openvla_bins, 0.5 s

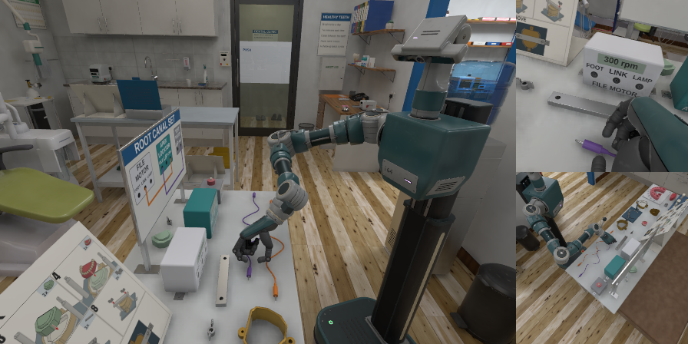R -15 257 730, -4 100 -4, -100 -4 5, 14, tips 17 27 106, 18 67 108, 6 44 74, -10 40 66, -21 39 60. Base. Camera 1424, 2 -90 -43

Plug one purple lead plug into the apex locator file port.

124 150 131 127 126 128 37 128 128 128 128 128 128 128 128 128 128 128 128 128 128 128 128 128 128
